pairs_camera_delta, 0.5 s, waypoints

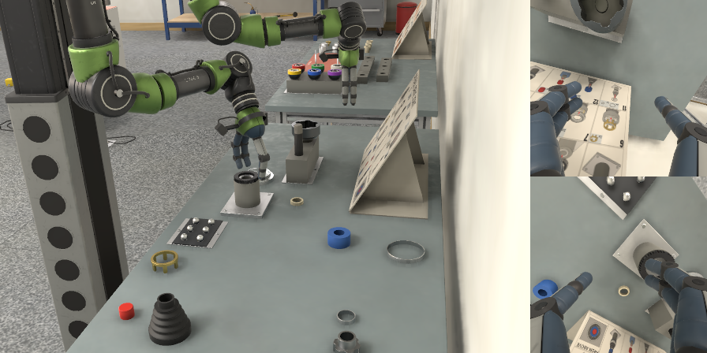R -31 -22 1430, 4 91 42, -52 -34 78, 69, tips 0 -44 145, 12 42 146, -12 42 146. L 244 -242 1731, 4 91 41, 8 -42 91, 95, tips 0 57 146, 12 -55 146, -12 -55 146. Base. Camera 706, -5 -91 -41

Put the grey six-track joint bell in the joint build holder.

R: position x=+50 y=+96 z=-150 rotation rx=-0.3 ry=+0.1 rz=-0.2 grip=+1 thumb thumb_x=+0 thumb_y=+0 thumb_z=+0 index index_x=+0 index_y=+0 index_z=+0 middle middle_x=+0 middle_y=+0 middle_z=+0 | L: position x=-82 y=+32 z=-7 rotation rx=+1.4 ry=+31.3 rz=+14.3 grip=-1 thumb thumb_x=+0 thumb_y=-1 thumb_z=-1 index index_x=+0 index_y=+0 index_z=+0 middle middle_x=+0 middle_y=+0 middle_z=+0 | base forward=+0 left=+0 turn_left=+0.0
